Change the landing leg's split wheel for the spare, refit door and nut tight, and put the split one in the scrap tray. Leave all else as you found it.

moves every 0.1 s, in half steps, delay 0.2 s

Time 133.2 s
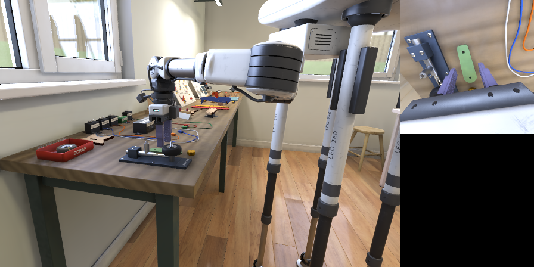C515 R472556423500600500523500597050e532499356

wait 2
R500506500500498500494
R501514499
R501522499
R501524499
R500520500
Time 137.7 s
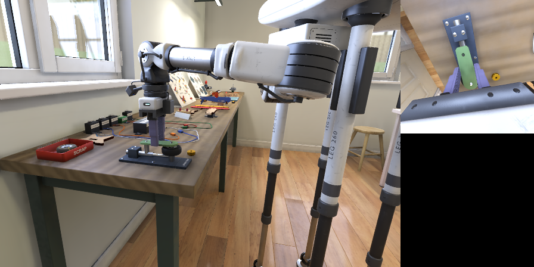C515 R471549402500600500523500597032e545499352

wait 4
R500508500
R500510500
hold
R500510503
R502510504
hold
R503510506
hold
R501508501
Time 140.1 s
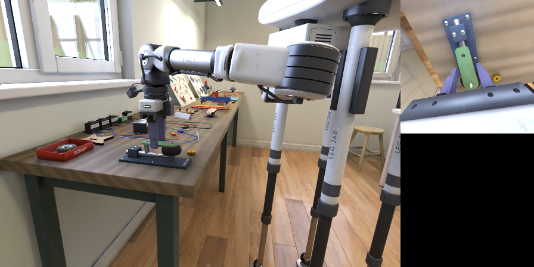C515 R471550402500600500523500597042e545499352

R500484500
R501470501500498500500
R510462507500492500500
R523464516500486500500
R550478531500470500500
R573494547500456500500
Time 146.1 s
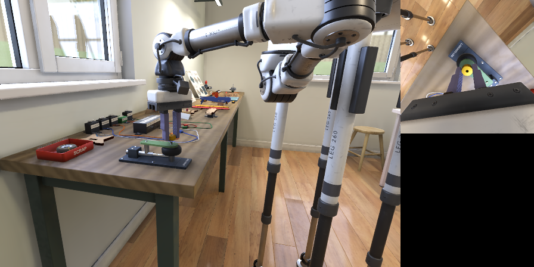C515 R480545400500600500424500435023e559475357

R500508500
hold
hold
R500502500
R500504500
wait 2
R500504500500546500500
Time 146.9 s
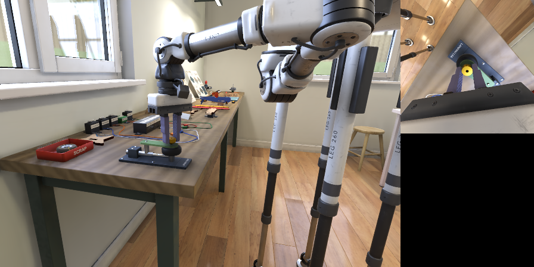C515 R480546400500600500424500435023e559476356

R500504500500592500500e499538486
R500504500500610500500
R500504500501612499500
R500506500501614499500
R500506500501614499500
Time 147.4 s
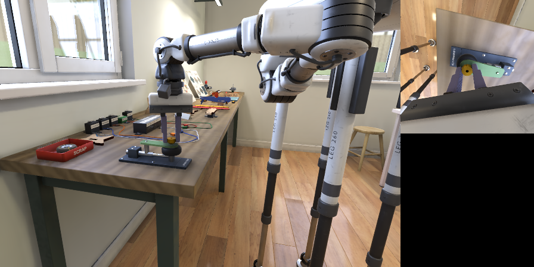C515 R480546400500600500400500502023e558483354

R500506500501614499500e494544489
R500506500501614499500
R500506500501614499500
R500506500501614499500
R500506500501614499500
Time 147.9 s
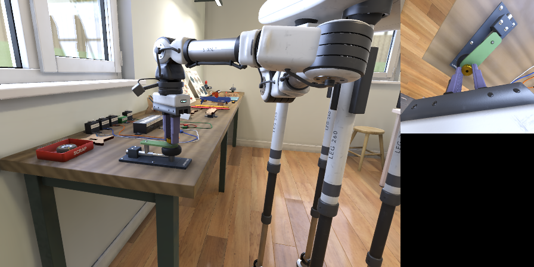C515 R481546400500600500452500588023e557493352

R500506500501614499500
R500506500501614499500e493536496
R500506500501614499500
R500506500501614499500
R500506500501614499500e499496501
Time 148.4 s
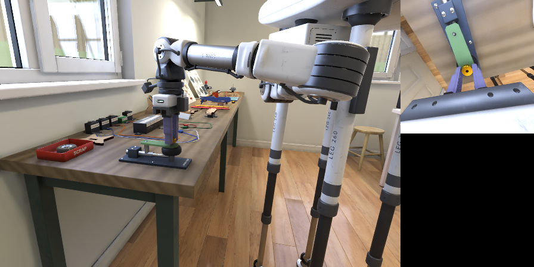C515 R481546400499600500552501586023e555500351

R500506500501614499500
R500506500503612497500
R500506500501612496500e496508499
R500506500500614497500e503486500
R500504500501614499500
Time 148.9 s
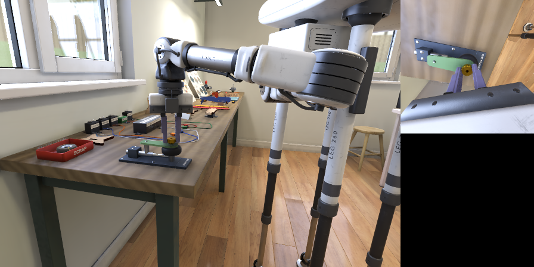C515 R480546400500600500600500499023e555502350

R500502500501614499500
R500502500500614497500e497496500
R500500500500614497500e497478503
R500498500501612499500
R500498500501612499500
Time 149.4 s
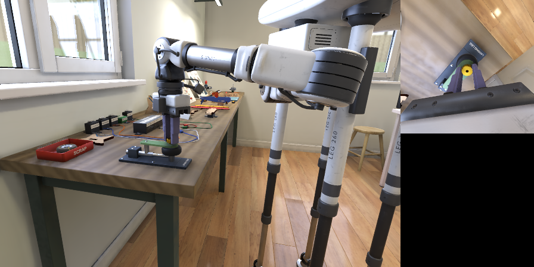C515 R480546400500600500549500413023e555500351

R500496500501612499500
R499496501501604499500
R499496501500566500500
R500494500500524500500
R500494500500504500500
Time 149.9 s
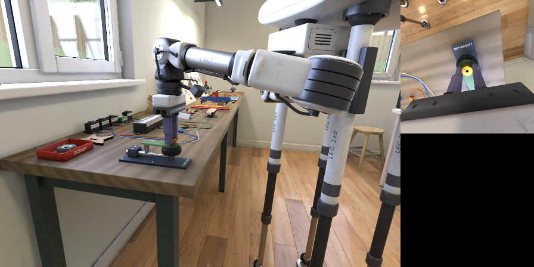C515 R480546400500600500462500408023e554505350

hold
R500496500500500500510
R500496500500500500508
hold
hold
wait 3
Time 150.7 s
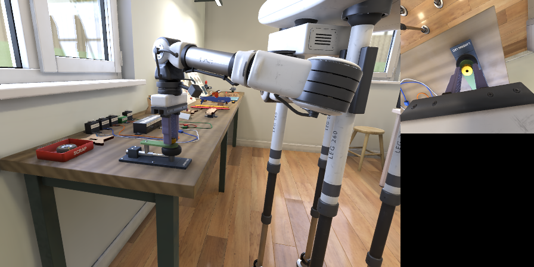C515 R480546400500600499460500408032e554504350

hold
R500500500500454500500
R500500500500408500500
R500500500499390501500
R500500500499388501500
R500500500499388501500
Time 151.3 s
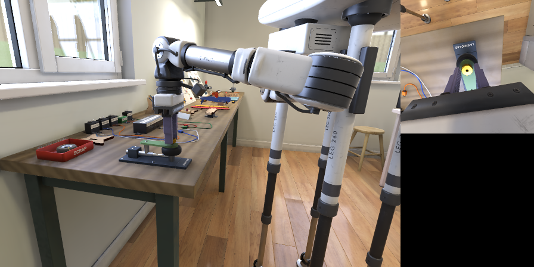C515 R480546400500600500502500400031e554501351

R500500500500388500500
R501500501500388500500
R501500499499388501500
R501500499499388501500
R500500500500388500500
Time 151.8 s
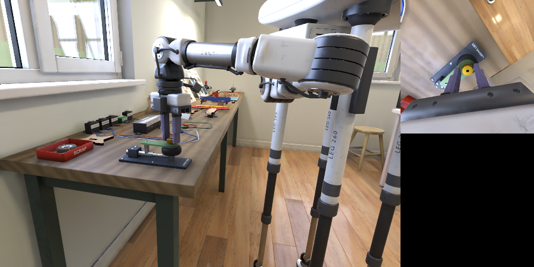C515 R480546400500600500587500451031e556494351

R500500500500388500500
R500500500499388501500
R500500500499388501500e506458511
R500500500499388501500
R500500500499388501500e505468510
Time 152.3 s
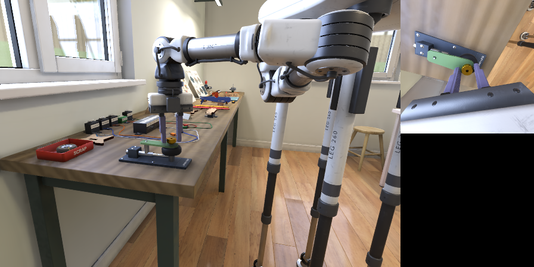C515 R480546400500600500586500551031e558484353

R500500500500390500500e501498501
R500500500500390500500
R500500500499388501500e500508497
R500500500499388501500e500506497
R499500501500388500500e499494501
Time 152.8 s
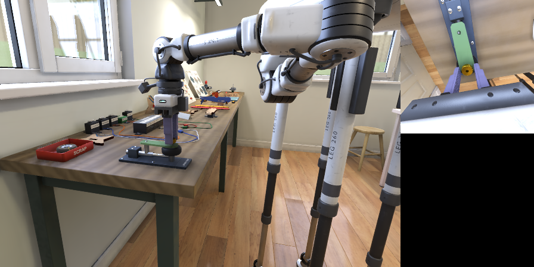C515 R480546400500600500500500600031e558481355

R500500500500388500500e499500501
R500500500499388501500e500496503
R500500500497388500500e497508497
R500500500499388499500
R499502499500388500500e499504499
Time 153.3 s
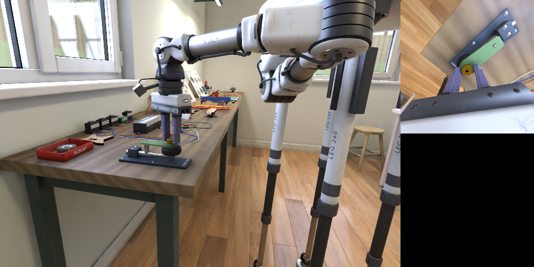C515 R480546400500600500414500551031e558481354

R501500499499388501500e501508499
R500500500499388501500
R500500500499396501500
R500500500500434500500
hold
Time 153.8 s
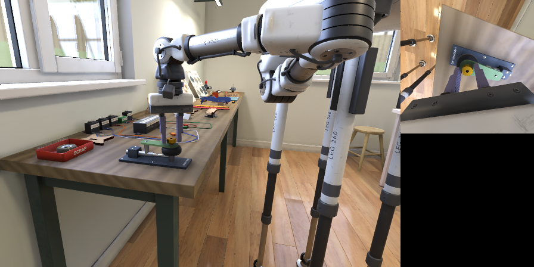C515 R480546400500600500412500452031e559478356

hold
R500500500500500500469
hold
hold
hold
hold
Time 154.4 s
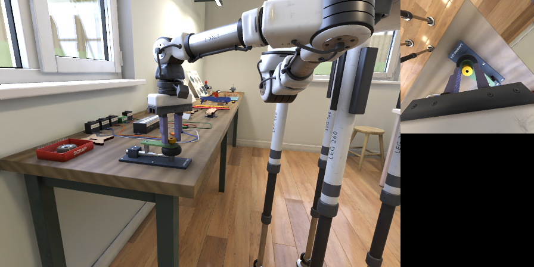C515 R480546400500600500423500436024e559477356

hold
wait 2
R500500500500548500500e497522492
R500500500500594500500
R500500500501610499500
R499500501501610499500
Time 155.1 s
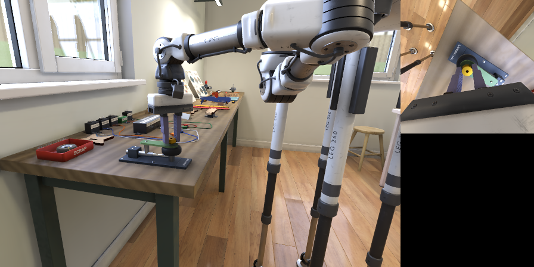C515 R480546400500600500406500465023e558481355

R499500501501612499500e491542489
R501500501501612499500
R501500501501612499500
R501500501501612499500
R501500501501612499500
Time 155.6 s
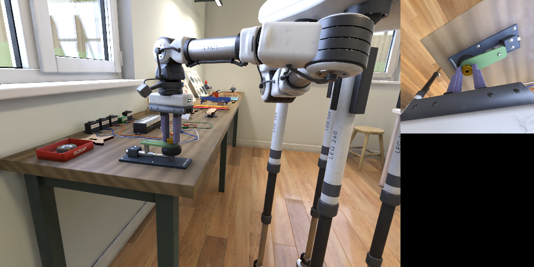C515 R480546400499600500422500563023e557490352

R501500501503612497500
R501500501501612496500e491532495
R501500501500612497500
R501500501501612499500
R501500501501612499500
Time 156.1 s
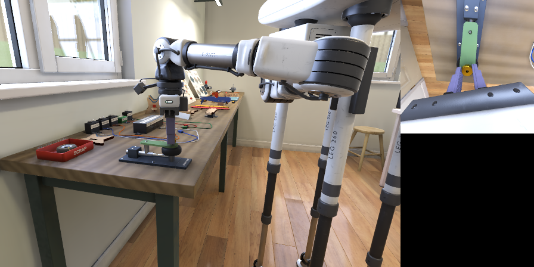C515 R480546400500600500514500599023e555499351

R501500501501612499500e499494501
R501500501501612499500
R501500501501612499500
R501500501501612496500e499500499
R500500500501612496500e499482501
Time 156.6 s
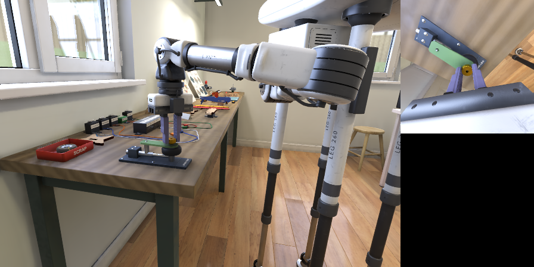C515 R480546400499600500593501537023e555501350

R500500500500612497500
R500500500501612499500
R500500500501612499500e497490503
R500500500500612497500
R500500500500612497500
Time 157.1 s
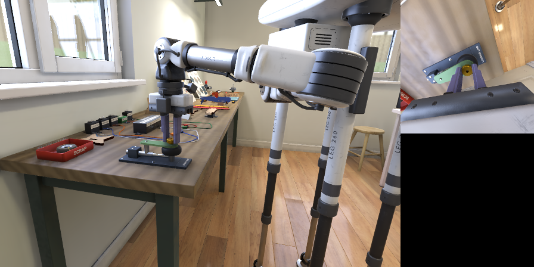C515 R480547400499600500579501439023e555500351

R500500500500612497500
R500500500501612499500
R499500501501612499500
R499500501501606499510
R499500501501566499508
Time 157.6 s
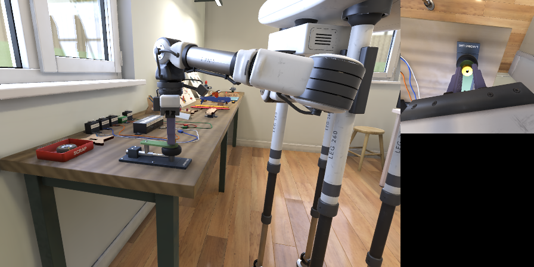C515 R481547400500600500487500401023e554505350

R499500501500524500500
hold
hold
hold
hold
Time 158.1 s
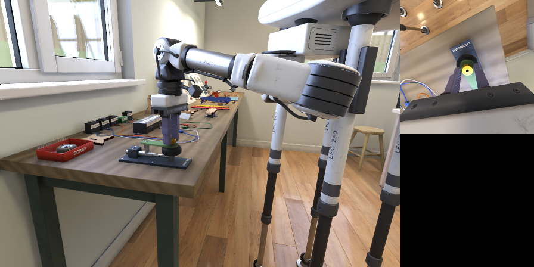C515 R480547400500600500459500409031e553506350

hold
R500500500500454500500e511450502
R501500499500408500500
R501498499500390500500
R500500500500388500500e507466504
R500500500499388501500
R500500500499388501500
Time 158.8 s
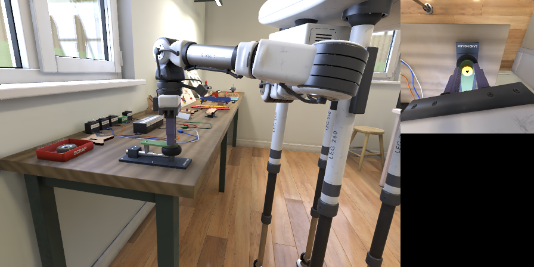C515 R480547400500600500521500402031e556496351

R500500500500388500500
R501500499500388500500
R500500500499388501500e506484503
R501500501499388501500
R500500500500388500500
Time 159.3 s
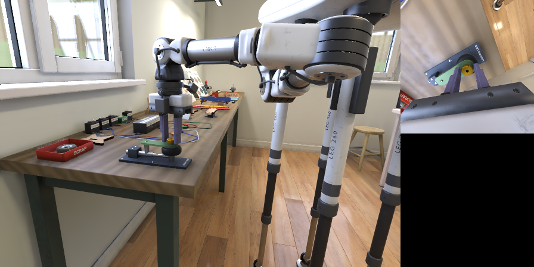C515 R481547400500600500595500469031e557488352

R500498500500388500500
R500498500499388501500
R500500500499388501500e505478507
R500500500499388501500e500492503
R500500500500388500500e501510496
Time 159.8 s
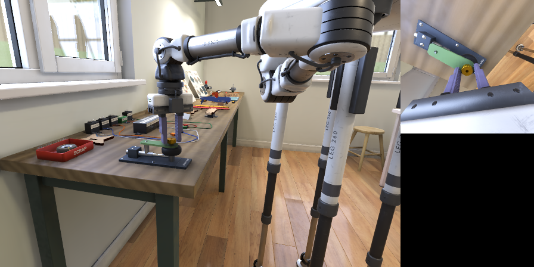C515 R481547400500600500575500567031e558481355

R500500500500388500500
R500500500499388501500e499500501
R500500500497388500500e499504499
R500500500500390500500e500500500
R499500499500388500500e499504499
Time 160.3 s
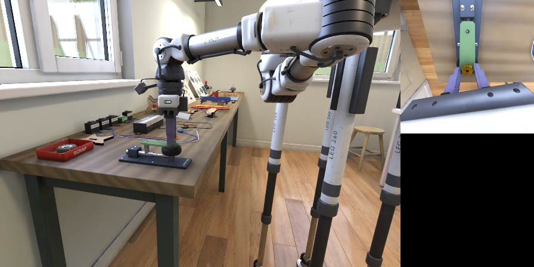C515 R481547400500600500480500598031e558481355

R500500500499388501500e501496501
R499500501499388501500e500508497
R500500500499388501500e497504500
R500500500500388500500e500492503
R501500499500388500500e499498501
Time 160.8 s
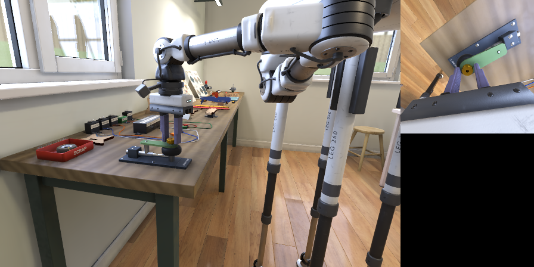C515 R480547400499600500405499533031e558482354

R500500500500388500500e497496503
R500500500500396500500
R500500500499434499500
R500500500499476499500
hold
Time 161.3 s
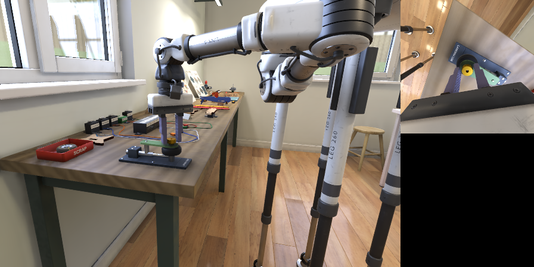C515 R480547400500600500420500440031e558478356

R500500500500500500469
hold
hold
hold
hold
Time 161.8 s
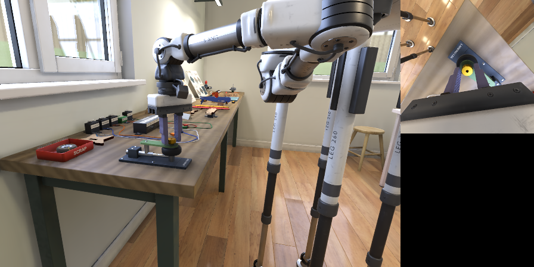C515 R480547400500600500423500436024e558477356

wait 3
R500500500500548500500
R500500500501594501500
R500500500503610500500e496544486
R500500500501610499500
R500500500501612499500
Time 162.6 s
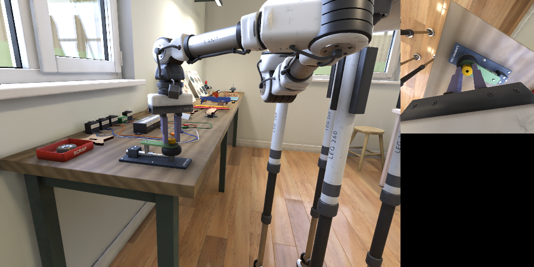C515 R480547400500600500403500475023e558483354

R500500500501612499500
R501500501501612499500e494538492
R501500501501612499500
R501500501503612497500
R501500501503612497500
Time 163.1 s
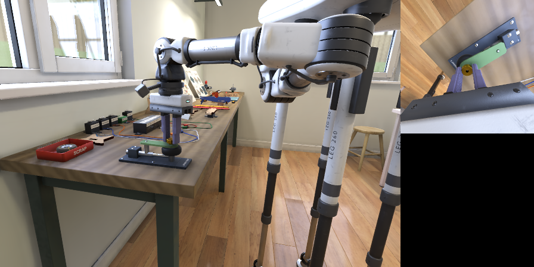C515 R480547400499600500429500571023e557492352

R501500501501612499500
R501500501501612499500e493532496
R501500501501612499500
R501500501501614499500
R501500501501612499500e499494501
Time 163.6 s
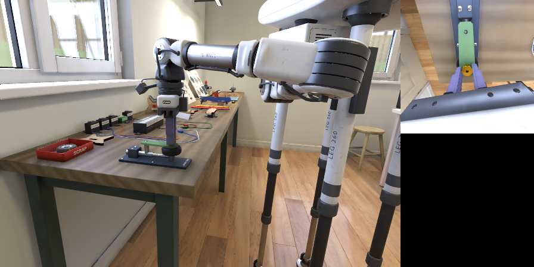C515 R480547400500600500525500597023e555500351

R501500501501612499500
R501500501501612499500
R501500501501612499500e497506500
R501500501501612496500e499482501
R501500501501612496500
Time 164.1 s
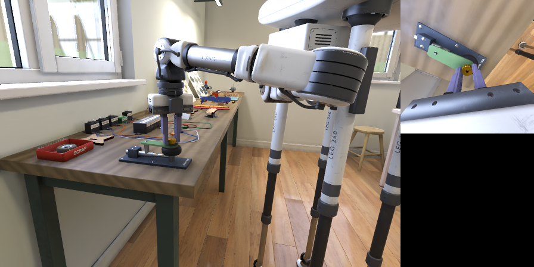C515 R480547400499600500596501527023e555502350

R500500500501612496500
R500500500501612499500e500500500
R500500500501612499500e504482501
R500500500501612499500
R500500500501612499500
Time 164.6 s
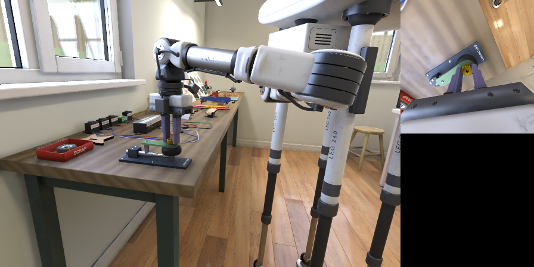C515 R480547400499600500572500431023e555500351

R500500500501612499500
R500500500501612499500
R499500501501606499510
R499500501501566499508
R499500501500524500500
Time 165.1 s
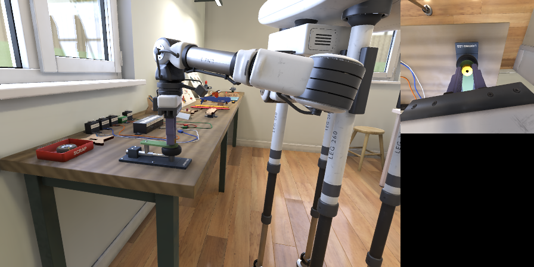C515 R480547400500600500477500403023e554505350

hold
hold
hold
hold
hold
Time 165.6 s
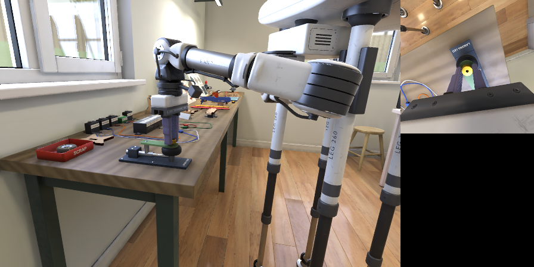C515 R480547400500600500458500409025e554506350

hold
hold
R501500499500454500500
R501500499500408500500
R500500500500390500500
R500500500499388501500
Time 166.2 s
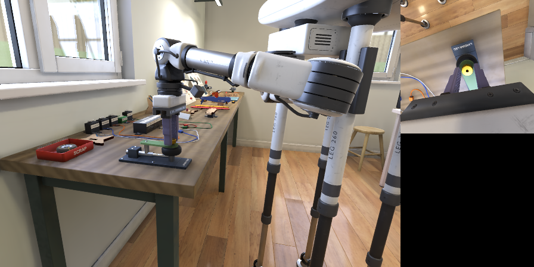C515 R480547400500600500490500401031e554504350

R500500500499386501500
R501500501500388500500
R501500499500388500500
R500500500499388501500
R500500500499388501500
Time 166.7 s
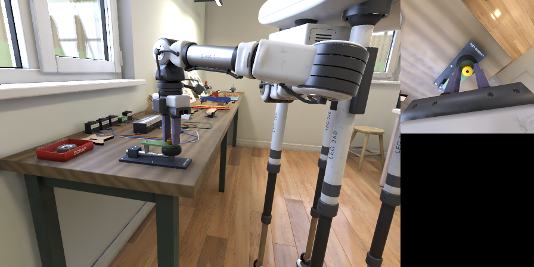C515 R481547400500600500581500441031e556497351

R500500500500388500500
R500500500500388500500
R500498500500388500500
R500498500499388501500
R500500500499388501500
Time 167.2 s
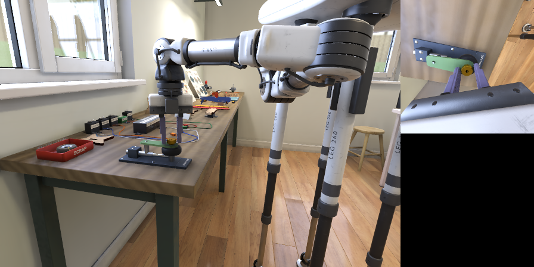C515 R480547400500600500592500540031e557489352

R500500500499388501500
R500500500500388500500
R500500500500388500500e501492501
R500500500499388501500e500500500
R500500500499388501500e500494503
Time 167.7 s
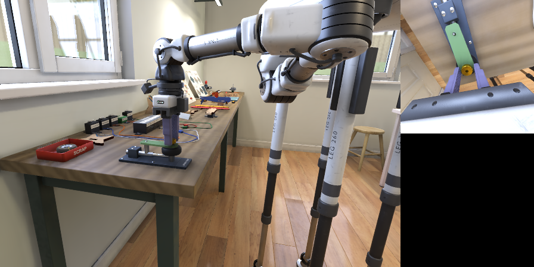C515 R481547400500600500512500599031e558481354

R500500500500388500500e500502500
R500500500500388500500e499498501
R500500500499388501500e499506499
R500500500497388500500e497500500
R500500500500388500500e497504500
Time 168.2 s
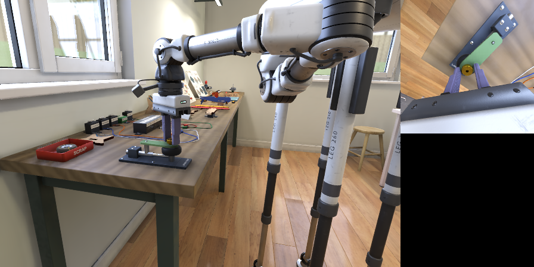C515 R481547400500600500420500560031e558481354

R499500499500388500500e499504499
R499500499499388501500
R500500500497388500500
R503500500500394500500e504466514
R500500500500434500500
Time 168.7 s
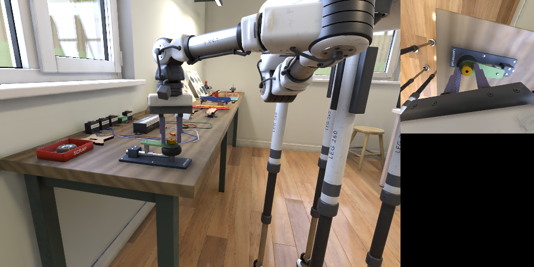C515 R480547400500600500408500461031e558478356

R500500500500476500500
hold
R500500500500500500469
hold
hold
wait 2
